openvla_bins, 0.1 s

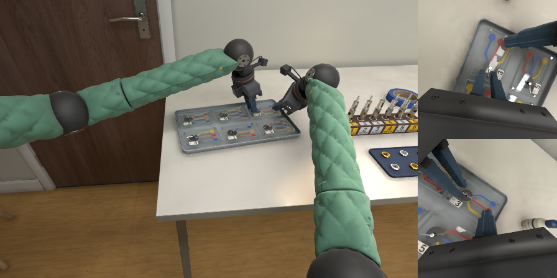R 238 -113 863, -34 23 91, 54 -75 39, 0. L 151 -112 862, 31 64 70, 38 59 -71, 15. Camera 497, 0 -77 -64

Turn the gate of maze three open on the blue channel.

128 128 128 128 128 128 1 128 128 128 128 128 128 0
